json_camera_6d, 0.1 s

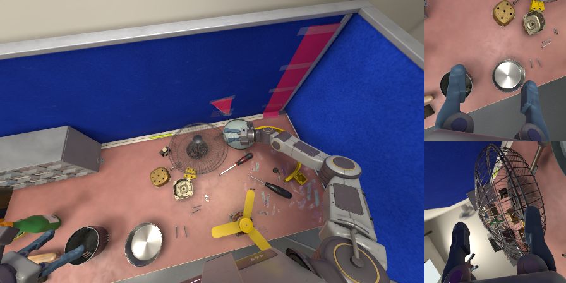R 79 -28 704, -95 -1 32, 27 51 81, 72. L -351 241 339, 11 0 99, 93 36 -10, 72. Base. Head -17 66. Camera 751, 0 -41 -91
{"right": {"position": [0.079, -0.028, 0.704], "rotation": [0.175, -0.858, 0.483, 0.269, 0.514, 0.814], "gripper": 0.072}, "left": {"position": [-0.351, 0.241, 0.339], "rotation": [0.358, -0.933, -0.038, 0.927, 0.360, -0.104], "gripper": 0.072}, "base": [0.000, 0.000, 0.000], "head": [-0.292, 1.149]}

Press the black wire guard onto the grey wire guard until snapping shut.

{"right": {"position": [0.071, -0.029, 0.704], "rotation": [0.176, -0.857, 0.484, 0.268, 0.515, 0.814], "gripper": 0.072}, "left": {"position": [-0.351, 0.241, 0.339], "rotation": [0.358, -0.933, -0.038, 0.927, 0.360, -0.103], "gripper": 0.072}, "base": [0.000, 0.000, 0.000], "head": [-0.291, 1.149]}
